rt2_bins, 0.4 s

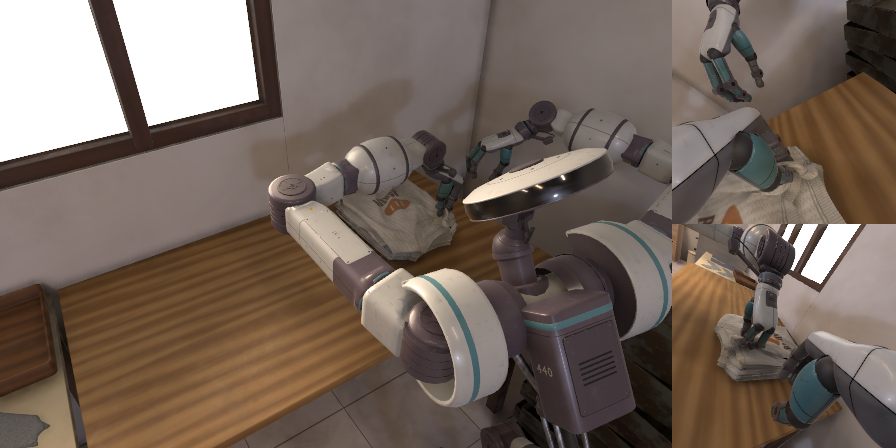R 727 -368 167, 6 22 -97, 43 87 22, 40, tips 21 28 153, 30 88 155, 6 88 154. L 673 -187 111, -5 14 -99, -32 94 14, 0, tips 21 -44 154, 31 -64 155, 4 -62 155. Base. Camera -379 565 962, 76 -28 -58, -37 -93 -3

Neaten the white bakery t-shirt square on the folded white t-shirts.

0 128 128 128 128 128 128 169 128 128 128 128 128 128 128 128 128 128 128 132 128 128 128 255 128 128 128 128 128 128 128 127 128 128 128 128
